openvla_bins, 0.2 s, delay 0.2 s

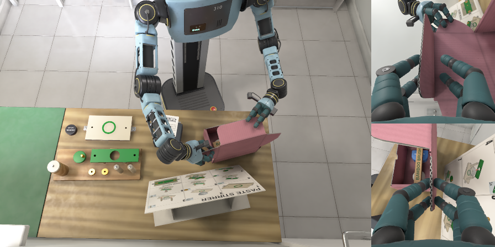R 88 117 990, 64 11 76, 28 89 -37, 0, tips 19 -7 131, 19 7 131, -19 8 131, -19 -6 131. L 260 5 989, -63 70 -33, 2 44 90, 29, tips 19 20 131, 19 -26 130, -19 -20 131, -19 20 131. Base. Camera 1136, 0 -38 -93

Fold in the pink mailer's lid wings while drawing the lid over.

128 128 128 128 128 128 1 128 128 128 128 128 128 128 128 128 128 128 128 137 120 123 156 120 131 54 128 128 128 128 129 128 128 128 128 128 128 128 128 128 128
